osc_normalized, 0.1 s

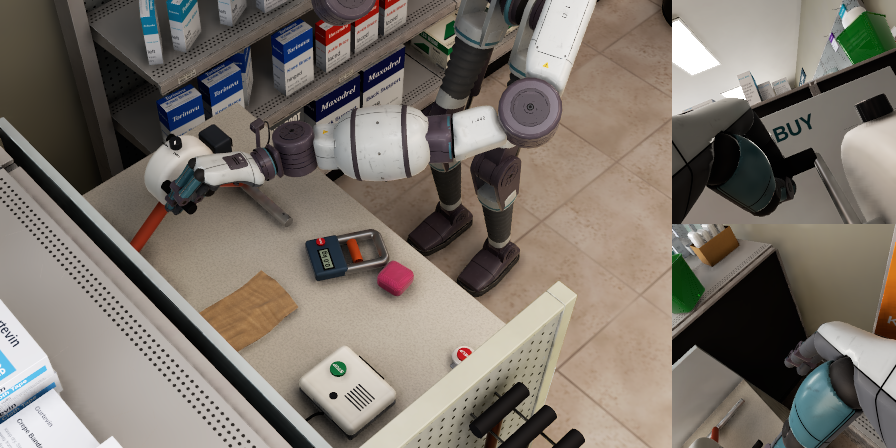R 665 -384 1224, 45 60 -67, 51 -78 -36, 119, tips 21 -14 152, 30 130 154, 6 130 155. L 936 3 964, 73 -26 -63, -65 1 -76, 0, tips 23 -50 152, 25 -65 153, 9 -57 79. Camera 1572 1135 2453, -43 -46 -77, -73 68 0

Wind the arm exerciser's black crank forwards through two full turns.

[0.000, 0.000, 0.000, 0.000, 0.000, 0.000, -1.00, 0.000, 0.000, 0.000, 0.000, 0.000, 0.000, 0.000, 0.000, 0.000, 0.000, -0.001, -0.152, 0.001, 0.048, 0.007, 1.00, 0.000, 0.000, 0.000, 0.000, 0.000, 0.000, 0.000, 0.000, 0.000]
